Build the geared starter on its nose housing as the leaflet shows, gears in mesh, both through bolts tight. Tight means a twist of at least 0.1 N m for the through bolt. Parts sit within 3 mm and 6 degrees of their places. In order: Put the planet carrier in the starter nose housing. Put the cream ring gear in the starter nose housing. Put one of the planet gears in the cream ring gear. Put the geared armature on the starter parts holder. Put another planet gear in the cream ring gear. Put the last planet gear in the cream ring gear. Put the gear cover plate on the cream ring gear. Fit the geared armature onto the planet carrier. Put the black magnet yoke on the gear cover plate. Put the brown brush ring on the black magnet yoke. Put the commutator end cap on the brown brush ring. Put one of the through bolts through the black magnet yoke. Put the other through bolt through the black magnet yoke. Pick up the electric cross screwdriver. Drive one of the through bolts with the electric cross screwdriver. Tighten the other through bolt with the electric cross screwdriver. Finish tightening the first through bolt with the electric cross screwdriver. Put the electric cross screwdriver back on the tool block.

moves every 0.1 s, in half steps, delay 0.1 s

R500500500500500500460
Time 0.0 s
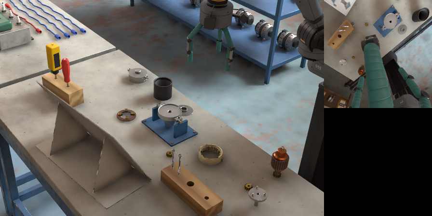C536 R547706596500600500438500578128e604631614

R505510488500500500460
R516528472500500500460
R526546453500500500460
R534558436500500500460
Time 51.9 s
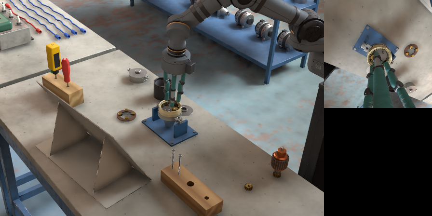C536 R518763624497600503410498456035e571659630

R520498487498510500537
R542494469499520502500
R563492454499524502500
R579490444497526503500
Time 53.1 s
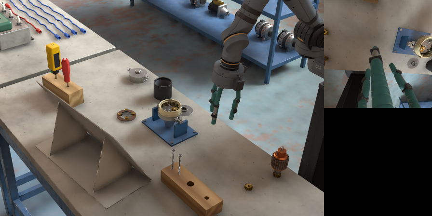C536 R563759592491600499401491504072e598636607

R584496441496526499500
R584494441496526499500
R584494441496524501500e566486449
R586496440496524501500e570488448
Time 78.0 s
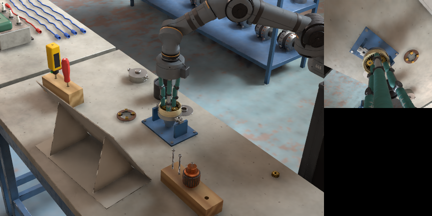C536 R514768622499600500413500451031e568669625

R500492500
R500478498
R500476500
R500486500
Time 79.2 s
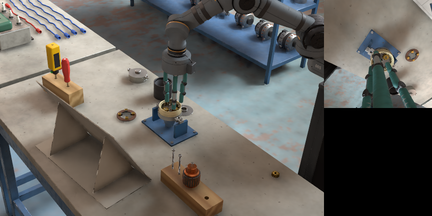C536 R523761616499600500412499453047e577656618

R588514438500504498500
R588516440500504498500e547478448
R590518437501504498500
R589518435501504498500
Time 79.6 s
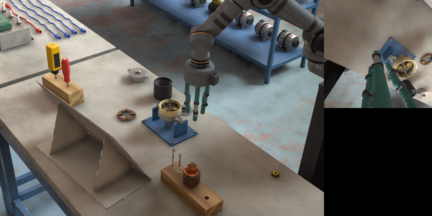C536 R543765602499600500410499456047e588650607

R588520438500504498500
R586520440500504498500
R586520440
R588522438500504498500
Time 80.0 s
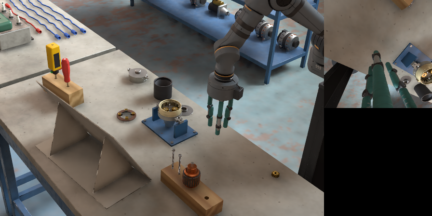C536 R559769590499600500409499459047e595647599

R588522438
R586522440500504498500
R586522440
R586524438500504500500
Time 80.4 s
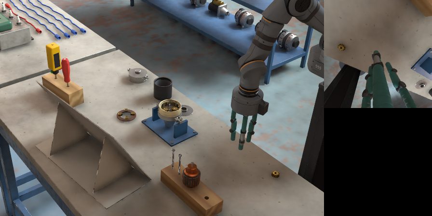C536 R579774576499600500408499461047e604647587

R584526439500504500500
R582528441500504498500
R578528446500504498500
R556528460
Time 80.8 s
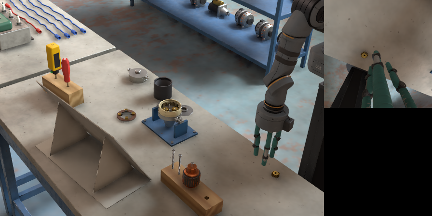C536 R599780561500600500406500465047e616651571

R535526475500502500500
R516516490
hold
hold
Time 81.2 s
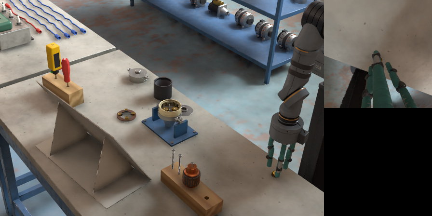C536 R606785556500600500406500466047e619654567

hold
R500508498
R498518499
R498524500
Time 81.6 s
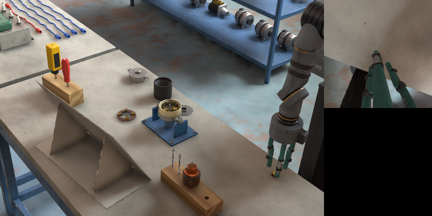C536 R606786556500600500406500466047e618655566

R498526500
R500524500
R500520500
R500510500498500500500
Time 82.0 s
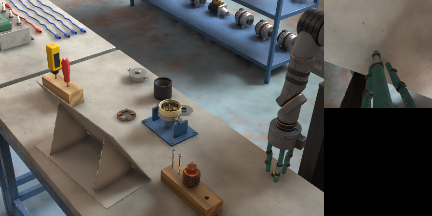C536 R606791556500600500406500466047e615660564

hold
hold
hold
R500500500500500498479
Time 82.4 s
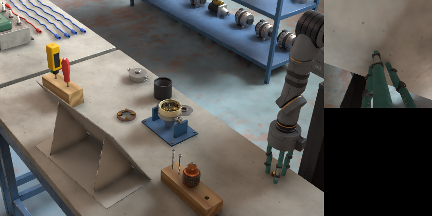C536 R606792556500600500406499466047e615660564

hold
hold
hold
hold
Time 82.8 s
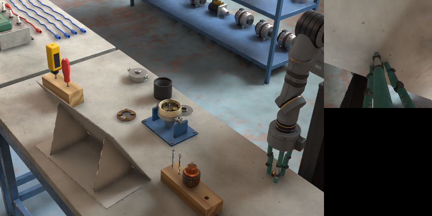C536 R606792557500600500406500466031e615660565

hold
R500498500
R500488500500500500492
R498476500
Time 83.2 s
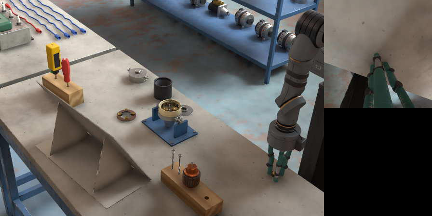C536 R606792557500600500406500466031e615660565

R490478509
R476482520500498500500
R453476536500496500500
R434466549500494500500
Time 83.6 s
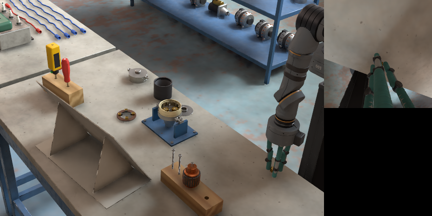C536 R604787558500600500406500465030e614656568

R425462557500494500500e466476562
R422464560500494500500
R422466562502496500500
R420468560502496500500
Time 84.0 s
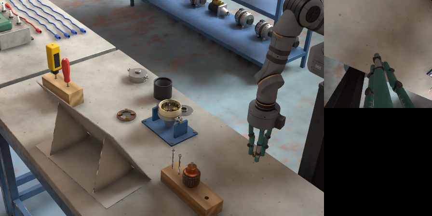C536 R586778572500600499408500461030e604649584

R420470560500494500500
R420472560500494502500
R420472560500496502500
R418472561500496502500
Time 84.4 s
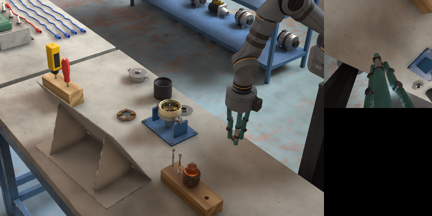C536 R568772585500600500410500457030e596647596

R418472561500494500500
R420472560500494500500
R418474563500496502500
R420476560500496502500
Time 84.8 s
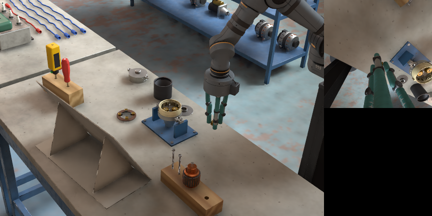C536 R550765599500600500411500453030e588648608

R420478560500494500500
R417478563500494502500
R418480563499496502500
R418482561499496502500
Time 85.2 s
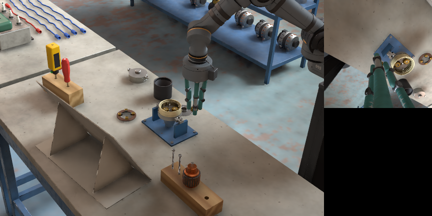C536 R533760613500600501413500450030e579653619

R421494558500494502500
R427504555500494502500
R449520537499494502500
R476530518499496502500
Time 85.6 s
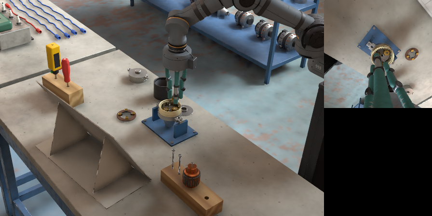C536 R517760625500600500416501446030e570664628

R493520504
hold
R500500498
hold
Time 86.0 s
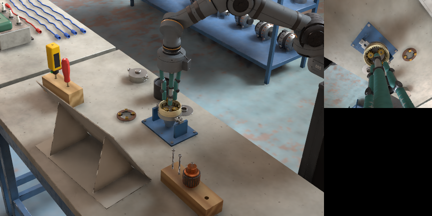C536 R515763626500600500416500445030e569665628

R500502500
R500510500498508500500
R500518502498516500500
R500522502498512500500
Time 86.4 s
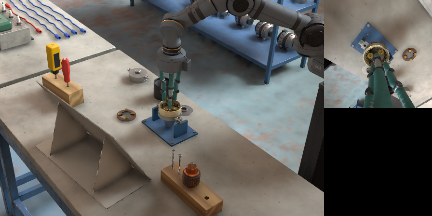C536 R515765626499600499414499449030e569666629

R498520500
hold
R500502500
hold
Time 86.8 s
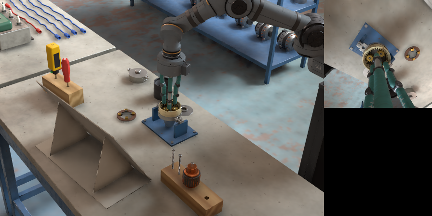C536 R515768626499600499412499452030e568668629

hold
R500502500500500500510
R500502500500500500504
hold
hold
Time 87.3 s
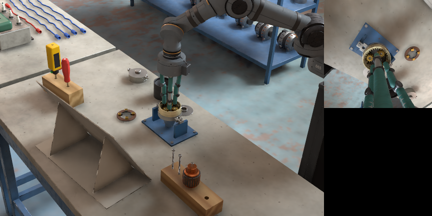C536 R515768626499600499412498452034e568668629

R500490502
R503468503500504500500
R512460524500506500500
R529470553501510498500e522466522
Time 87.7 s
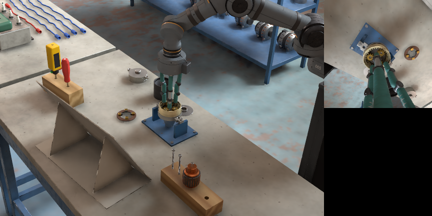C536 R515764627498600499411498454035e570663630

R543492576501512498500e524468533
R546514581500512500500e519476543
R545534578500512500500e512492542
R542550572501514498500
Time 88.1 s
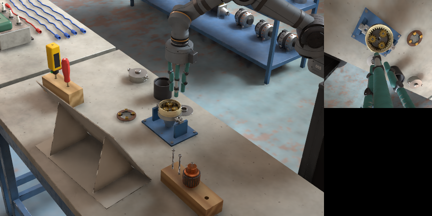C536 R524764643499600499408498461035e575658638

R532566554501514498500
R519578537502512500500
R511574518502512500500
R503558505502512500500
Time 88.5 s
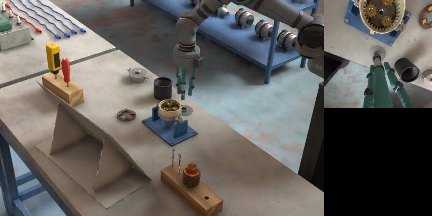C536 R530777653500600499405499470035e573663644

R500534500502510500500
R500514500
hold
hold
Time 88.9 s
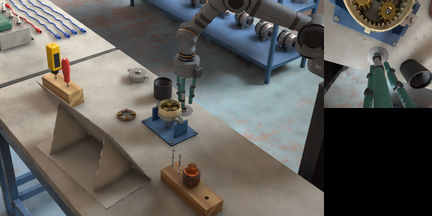C536 R530785654500600500403500476035e571669644

R500508500500500500510
R498518500
R498524500
R498524500
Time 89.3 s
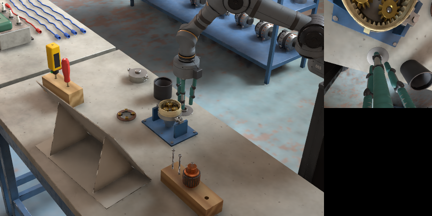C536 R530788654500600500403500476044e570672645

R502524500
R500520500
hold
hold
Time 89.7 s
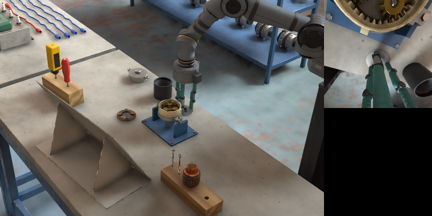C536 R530793654500600500403501476045e569675645

R500500500
hold
R500500500500500500479
hold
hold
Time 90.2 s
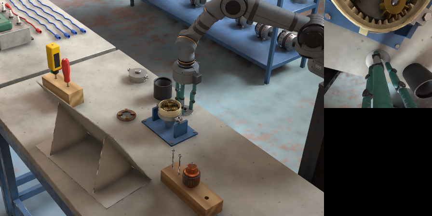C536 R530793655500600500403500476043e569675645

hold
hold
hold
hold
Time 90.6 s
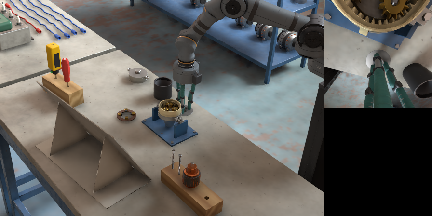C536 R530793655500600500403500476029e569675645

hold
R500496500500500500490
R500478500
R500456498
R500432498
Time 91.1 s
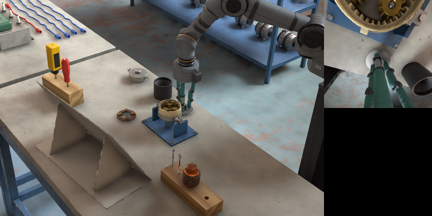C536 R530788654500600500403500476029e570671645

R499414494500500500500
R495408487
R488412474
R479422456
